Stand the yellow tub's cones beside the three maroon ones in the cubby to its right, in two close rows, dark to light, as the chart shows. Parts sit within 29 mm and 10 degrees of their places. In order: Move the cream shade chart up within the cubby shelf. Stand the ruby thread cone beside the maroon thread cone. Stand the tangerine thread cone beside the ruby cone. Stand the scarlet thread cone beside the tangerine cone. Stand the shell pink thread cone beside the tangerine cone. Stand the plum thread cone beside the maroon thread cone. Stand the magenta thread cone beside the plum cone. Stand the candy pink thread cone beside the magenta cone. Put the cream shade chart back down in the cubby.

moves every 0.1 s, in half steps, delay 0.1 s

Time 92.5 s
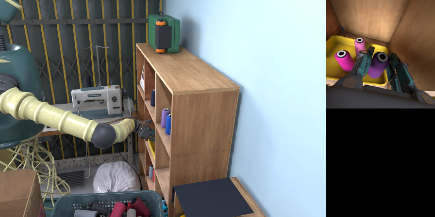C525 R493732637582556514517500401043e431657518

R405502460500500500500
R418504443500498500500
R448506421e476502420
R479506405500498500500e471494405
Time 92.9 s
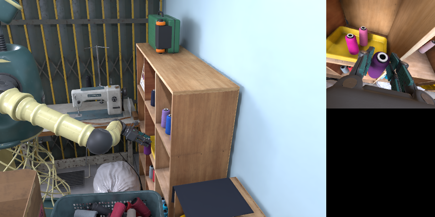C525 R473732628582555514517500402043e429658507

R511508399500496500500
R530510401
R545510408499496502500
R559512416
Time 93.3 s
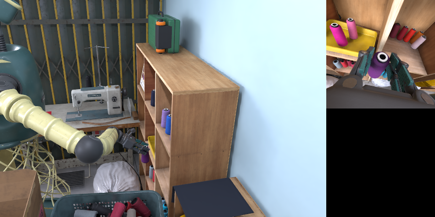C525 R474734607582555516519500402043e422655487

R573516430500498500500
R586520445500498500500
R594518469500496500500
R600518486
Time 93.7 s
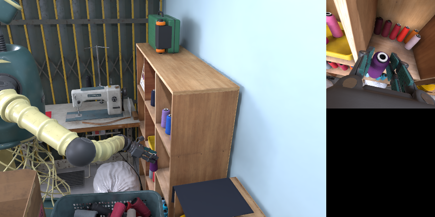C525 R489737592581556518522500402043e418650477

R600520505500498500500
R600520517
R599518526
R593518529500498500500
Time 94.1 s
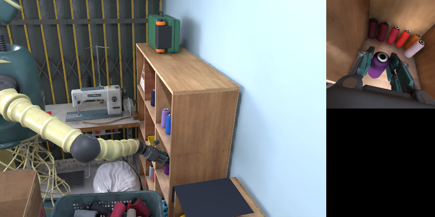C525 R512742591581556519523500403043e422650484

R581516529
R565512524
R545506518
R526504511
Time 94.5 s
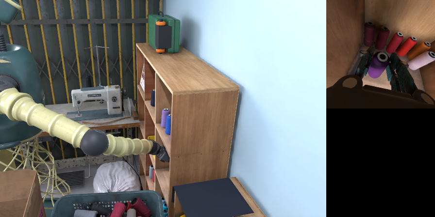C525 R530745597580556520524500403043e427652498

R512502507
hold
hold
hold
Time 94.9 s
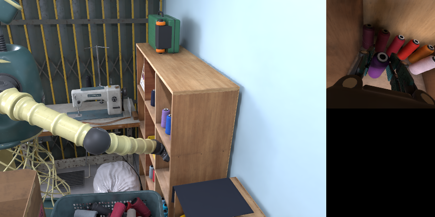C525 R534746598581556520524500403043e429652501

R515502507
R530504512
R540504515
R544504513
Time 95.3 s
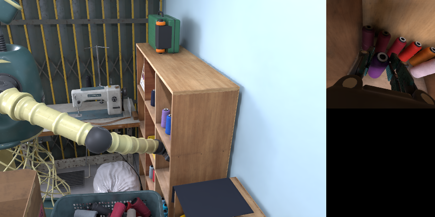C525 R538747600580556520524500403043e429653504

R544504513
R539506510
R524510507
R510512504
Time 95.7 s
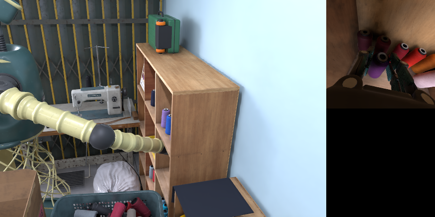C525 R547748602580556520524500403043e431654513

R501508503
hold
hold
R500502500500498500510
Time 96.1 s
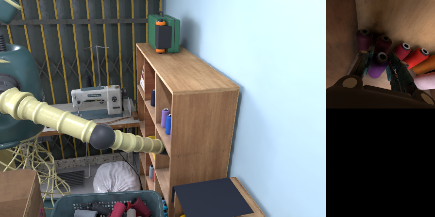C525 R548749602581556520524500403043e431656515

R500500500500498500506
hold
hold
hold
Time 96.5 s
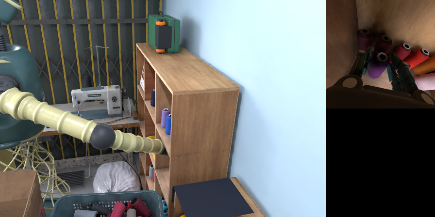C525 R548749602580556521525500403049e431655515

hold
hold
R482494496
R461486490500502500500
R445478487
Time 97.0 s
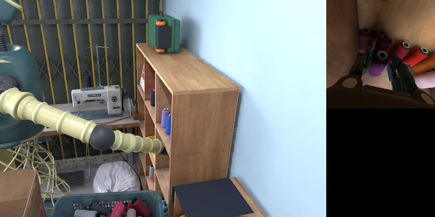C525 R545749602581556520525500403049e431655513

R435476484
R423478481e478492428
R411480476e474494423
R403482471
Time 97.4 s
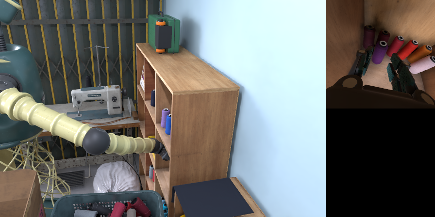C525 R530744598581556520524500403049e428652500

R401482470
R399482473
R398482479
R396484490
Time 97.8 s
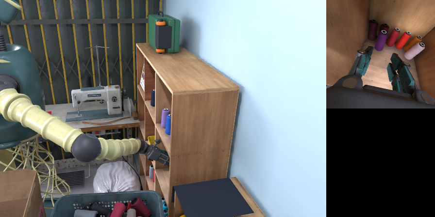C525 R508740591581556520524500403049e422650484

R395486503
R398486524
R407488544
R417490566
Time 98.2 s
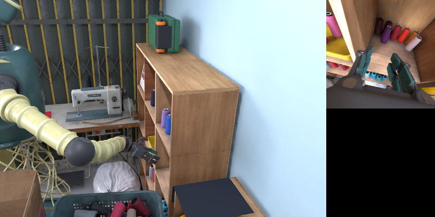C525 R486736594581556520524500403049e418650476

R431492582
R444496595500502500500
R457498600
R465500603e525532588
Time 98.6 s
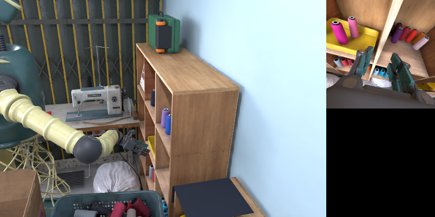C525 R472735612581556519523500403049e422654487

R471500604e523530592
R474500604e521526595
R474500604e518526598
R478500604
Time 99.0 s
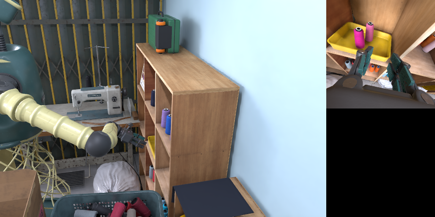C525 R466735634581556519523500403049e428661508

R487500605
R515500598
R539502585
R558504559
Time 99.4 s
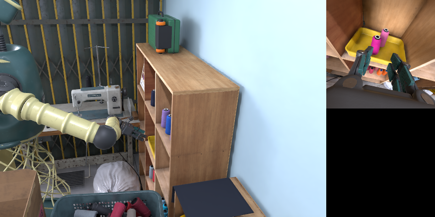C525 R466735656581556519523500403049e430665529

R562502533502500501500
R550500514
R531500507
R513500501500500500500
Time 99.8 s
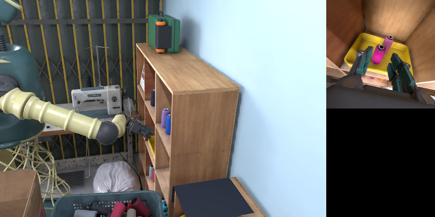C525 R478736663581556519523500403049e431664538

hold
hold
hold
hold
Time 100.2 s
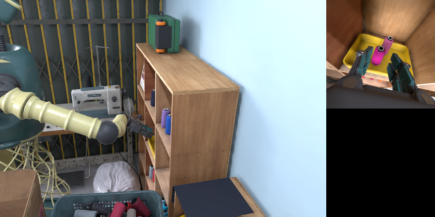C525 R479736663581556519523500403049e431664539

R500502500
hold
hold
hold
R514510504500500500513
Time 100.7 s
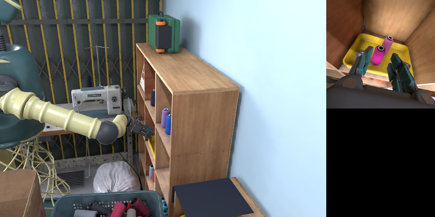C525 R479736663581556519523500403049e431664539

R530524509
R544536513
R550540514500498500500
R548536513
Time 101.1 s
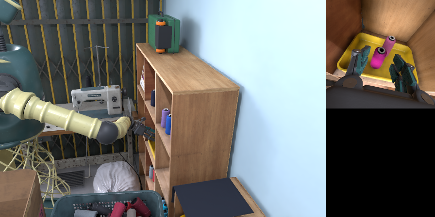C525 R486742665581556519523500403062e430666542

R541530509
R531522507
R520516505
hold
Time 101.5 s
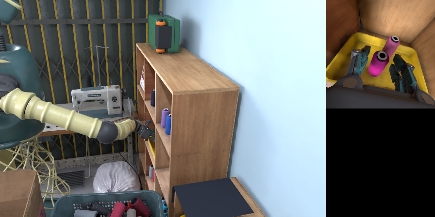C525 R494748667580556519523500403062e429668547

R503500499
R500498500
hold
R500500500500500500468
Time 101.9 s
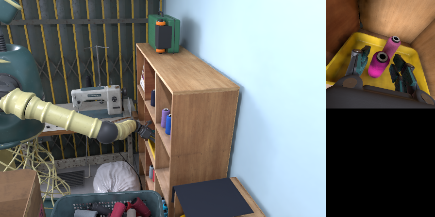C525 R495749667580556519523500403062e429669548

hold
hold
hold
hold
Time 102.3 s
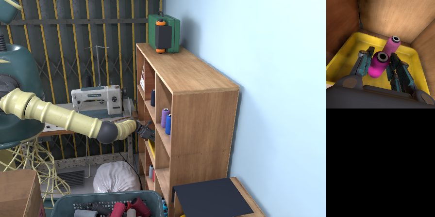C525 R495749667580556519523500403043e429669548

hold
R502480501
R502458501498500499500
R500438500
R491432499500500500500
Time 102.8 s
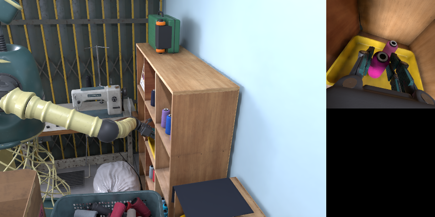C525 R495743667581556519523499403043e430666547

R463442491
R431462483e503492464
R410480478e498506466
R401494474e495512466
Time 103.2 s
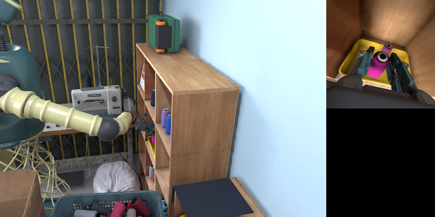C525 R485732665580556520524500403043e432661541

R404500462
R414502445
R445504422
R474506404
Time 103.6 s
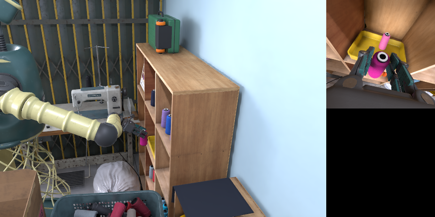C525 R465732655581556520524500403043e431663531

R503506396
R518506394
R524506395
R526504396
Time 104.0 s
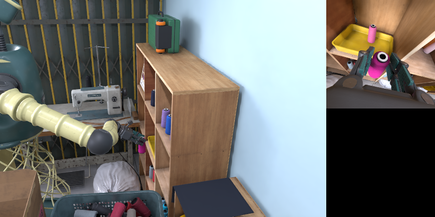C525 R466733632581556519524500403043e429660511

R527504395
R527504395
R531506399
R538508404
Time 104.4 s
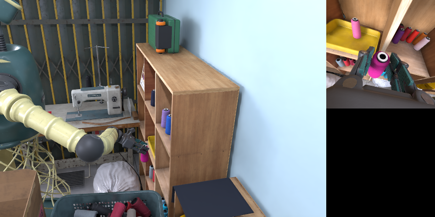C525 R472734609581556519524500403043e424654490

R550510407e466480425
R562510414e469484439
R573512427
R583514441500498500500
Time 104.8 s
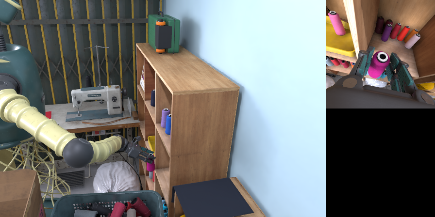C525 R484736590581556519523500403043e417650474

R594516454
R599516469
R600518486
R604518498
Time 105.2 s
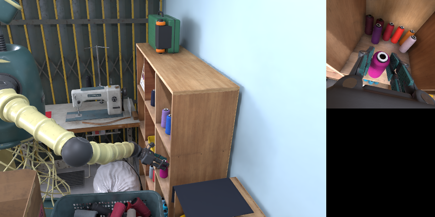C525 R505740581580556520524500403043e416648473

R604518507
R599516511
R587514511
R571510511
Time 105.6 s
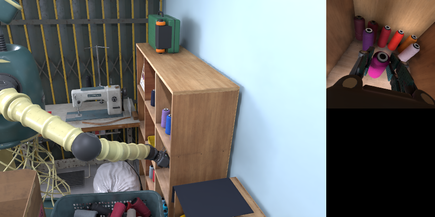C525 R528744581580556520524500403043e422649484

R547506508
R529504506
hold
R502498504
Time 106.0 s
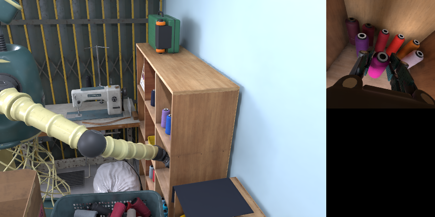C525 R537746583580556520524500403043e426650492

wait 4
R499500502
hold
R499498502
hold
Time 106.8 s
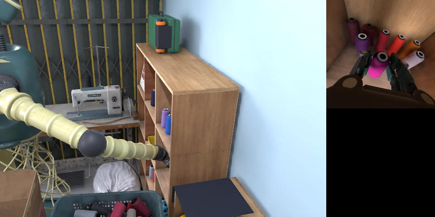C525 R537746583580556520524500403043e426650492

hold
hold
R516502505
R533506508
R543506515
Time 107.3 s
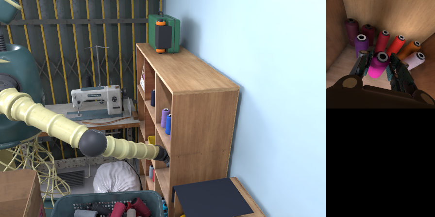C525 R540746584580556520524500403043e426650494

R544504516
R542504512
R537506509
R524510507
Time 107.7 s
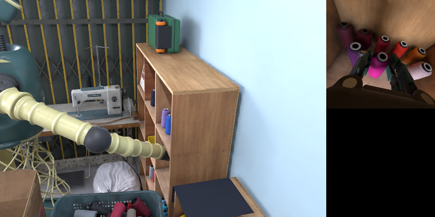C525 R549748586580556520524500403043e429652503

R510512504
R502508501
hold
hold
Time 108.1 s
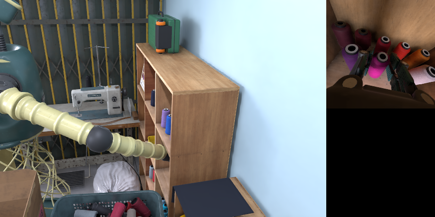C525 R552750587580556520524500403043e430653507

R499502502
R500498500
R499498502
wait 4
R500500500500500500510
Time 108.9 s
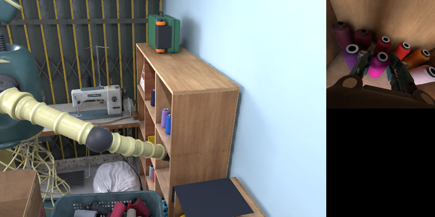C525 R552749587580556520524500403043e430653507

R500498500500500500506
hold
hold
hold
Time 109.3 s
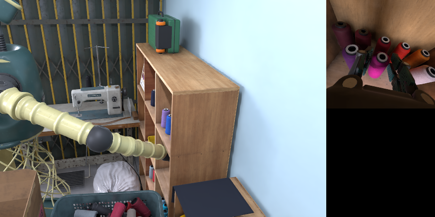C525 R552749587580556520524500403049e430653507

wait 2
R479492496
R459484491
R443478486
R431474486
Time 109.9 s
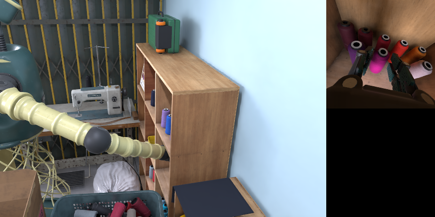C525 R546747585580556520524500403049e429652502

R417476486
R405478486
R395480487
R391480490
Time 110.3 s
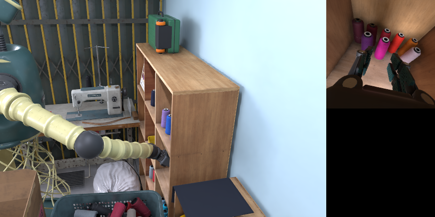C525 R527743582580556520524500403049e424648487

R390482496
R391482501
R393482514
R396482528
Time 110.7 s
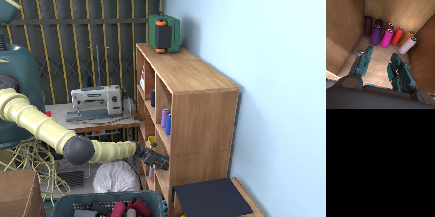C525 R503739582580556520524500403049e418647474

R402486545
R408488561
R420492577500502500500
R433494590
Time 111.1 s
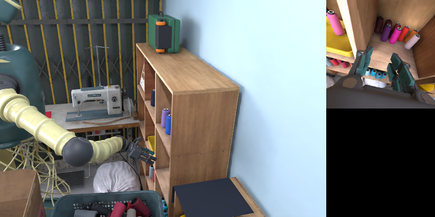C525 R482736592580556520524500403049e417648474

R445496600e529534574
R457496605
R466498608
R471500609
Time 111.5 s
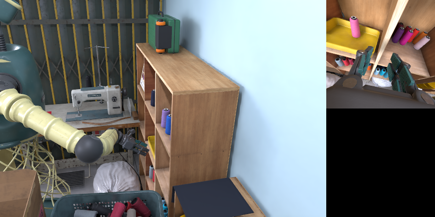C525 R471735614581556519523500403049e423655489

R472500610
R475498609
R490500609
R509502604
